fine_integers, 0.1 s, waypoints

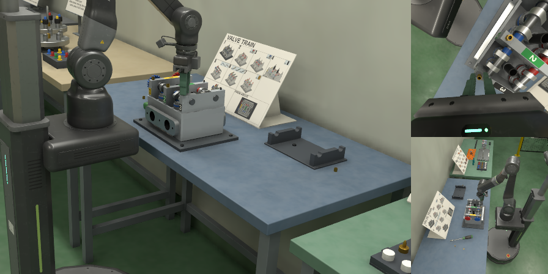R 333 -122 186, 0 0 -100, 79 61 0, 17. Base. Camera -646 -1530 695, 57 74 -36, 81 -59 5
33348,-12205,18640,13799,28191,-50,1725,0,0,0

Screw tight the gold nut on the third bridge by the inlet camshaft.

33315,-12204,18667,5900,30828,-40,725,12,20,-2
